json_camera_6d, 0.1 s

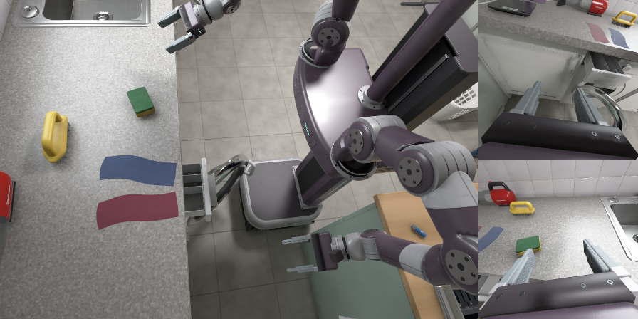R -234 -397 871, -89 39 24, -32 -91 27, 94. L 142 271 762, -91 25 33, -11 -92 38, 64. Camera 1717, 11 -42 -90
{"right": {"position": [-0.234, -0.397, 0.871], "rotation": [-0.321, -0.164, -0.933, -0.321, -0.908, 0.270], "gripper": 0.094}, "left": {"position": [0.142, 0.271, 0.762], "rotation": [-0.398, -0.307, -0.864, -0.113, -0.919, 0.378], "gripper": 0.064}}

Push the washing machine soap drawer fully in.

{"right": {"position": [-0.225, -0.384, 0.876], "rotation": [-0.388, -0.089, -0.917, -0.360, -0.901, 0.240], "gripper": 0.094}, "left": {"position": [0.128, 0.253, 0.774], "rotation": [-0.440, -0.247, -0.863, -0.128, -0.934, 0.332], "gripper": 0.024}}
